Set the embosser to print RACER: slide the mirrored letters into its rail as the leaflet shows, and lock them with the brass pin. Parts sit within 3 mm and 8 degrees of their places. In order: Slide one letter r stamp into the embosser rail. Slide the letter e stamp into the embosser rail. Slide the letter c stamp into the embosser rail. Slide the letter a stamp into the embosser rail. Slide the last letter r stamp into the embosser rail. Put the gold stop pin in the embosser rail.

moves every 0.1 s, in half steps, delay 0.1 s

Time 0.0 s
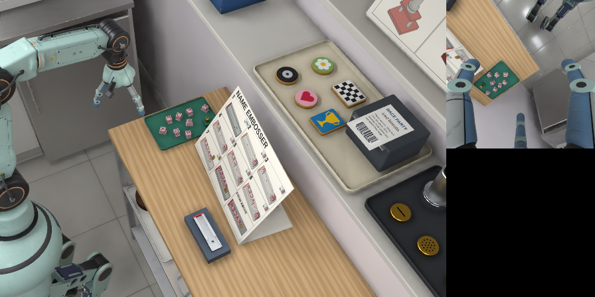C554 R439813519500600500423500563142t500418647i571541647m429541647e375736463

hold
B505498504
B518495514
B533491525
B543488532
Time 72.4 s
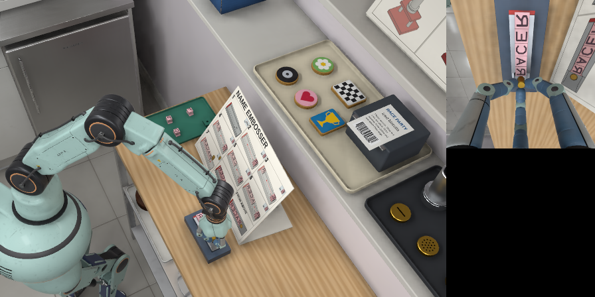C554 R514870430500600500600500500010t500487647i513509647m492505645e445760454

R500506500500502500500
R500506500
hold
hold
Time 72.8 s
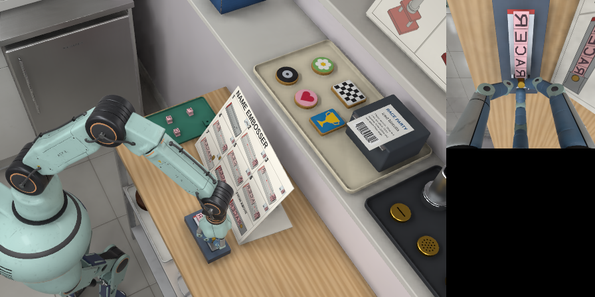C554 R514872430500600500600500499010t500487647i513509647m492505645e445761454

hold
R499504501
R499506501
R499506501
R499504501t500503499i497495499
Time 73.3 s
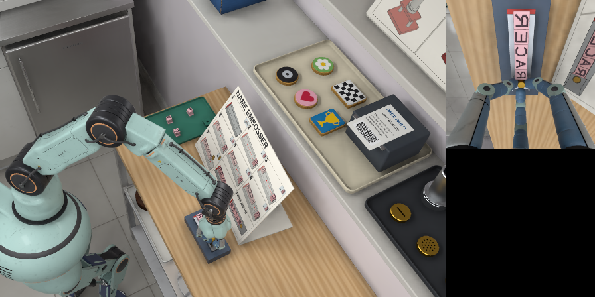C554 R514873430500600500600500499010t500487647i513509647m492505645e446761454

Rt500501500i499498500
Rt500499500i501501500m499501500
Rt500497499i503502499m497502500
Rt500495499i504502499m495503500
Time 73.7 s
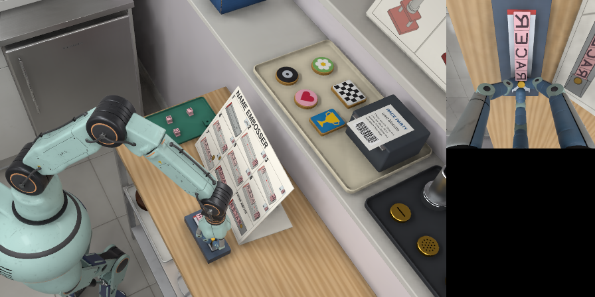C554 R513873430500600500600500499011t500486648i513509648m491505645e446761454

hold
Ri502500500m497502501
Ri500499500m497501501
Rm497501501
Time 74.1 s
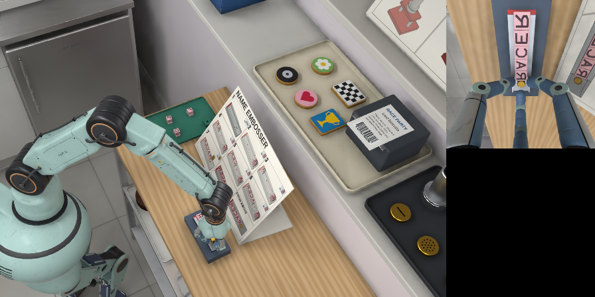C554 R513873430500600500600500499021t500481647i517511647m486508645e446761454

R500496500m497501501
R501490499t500496500i503501500m495503501
R501478499
R500468497t500495500i505502500m494503501
R494454491t500492500i508504500m492505500
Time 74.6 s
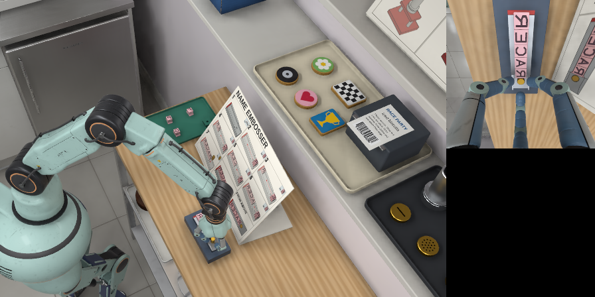C554 R514871430500600500600500499027t500478647i518511647m482510646e445760455

R489442486t500495500i505503500m495503500
R480436480t500487500i512507500m489507500
R476438476t500490500
R475448477
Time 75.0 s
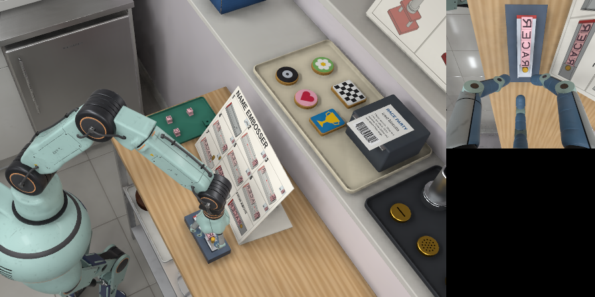C554 R511859427501600500600499499044t500470647i526515647m474515647e439755455

R476460479
R483476483
R489488489
R496494496
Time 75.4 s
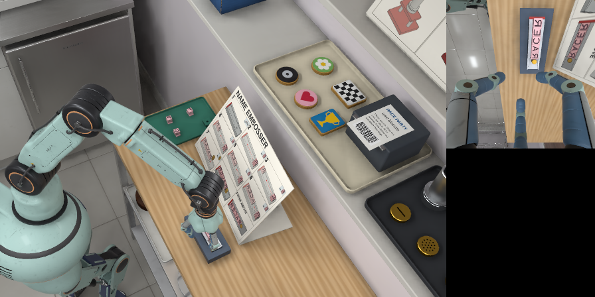C554 R506850423501600500600499499060t500462647i533519647m468519647e433751454

R499498499
hold
hold
hold
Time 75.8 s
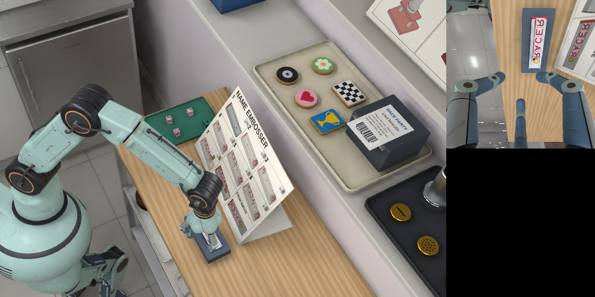C554 R506849422500600500600500499060t500462647i533519647m468519647e433751454

hold
hold
hold
hold
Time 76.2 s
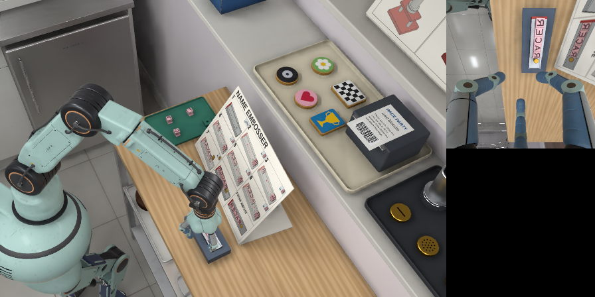C554 R506849422500600500600500499060t500462647i533519647m468519647e433751454

hold
hold
hold
hold
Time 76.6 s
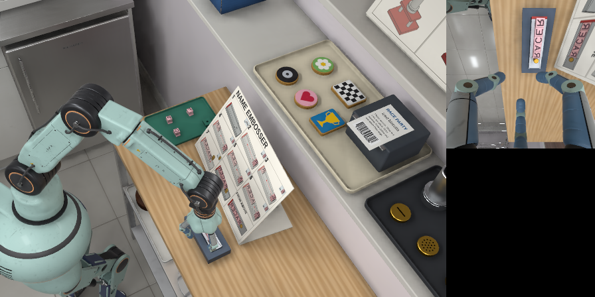C554 R506849422500600500600500499060t500462647i533519647m468519647e433751454

done
